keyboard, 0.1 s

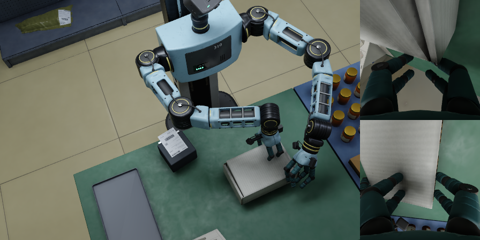R 170 1486 706, 4 100 -9, -40 10 91, 54, tips 18 -37 131, 19 33 131, -19 33 130, -19 -37 131. L 257 1511 577, -36 71 -60, 87 49 6, 21, tips 18 19 131, 19 -19 131, -19 -19 131, -19 19 131. Base. Camera 2368, -10 86 50, 99 12 0

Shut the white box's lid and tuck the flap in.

R> d1 f3 w1 i1 x11 thumb 1 2 0
